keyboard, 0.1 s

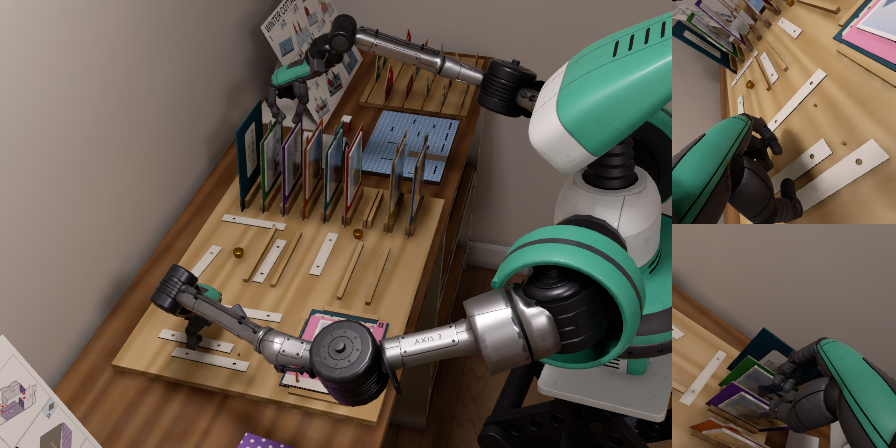R -95 889 1562, -3 100 2, -96 -3 28, 15, tips 15 32 125, 24 62 125, 7 62 126, -10 40 66, -21 39 60. L -235 1084 1123, -16 99 3, -29 -1 -96, 18, tips 17 -24 106, 17 -70 107, 6 -43 74, -10 -40 66, -21 -39 59. Base. Camera 1923, 0 60 80, 100 0 0

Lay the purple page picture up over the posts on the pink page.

R> f8 L> f5 w1
